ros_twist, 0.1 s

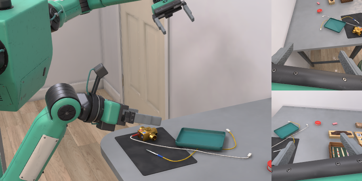R 555 -305 251, 77 52 -36, 61 -76 22, 110. L 558 419 298, 53 -65 -54, -85 -42 -33, 110. Camera 744 -1282 730, -19 90 -38, 98 19 -3

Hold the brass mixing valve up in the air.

right_twist: {linear: {x: -0.012, y: 0.061, z: -0.005}, angular: {x: -0.05, y: 0.28, z: 0.00}}
right_gripper: {position: 0.096}
left_twist: {linear: {x: -0.011, y: -0.071, z: -0.029}, angular: {x: 0.01, y: 0.19, z: 0.09}}
left_gripper: {position: 0.102}
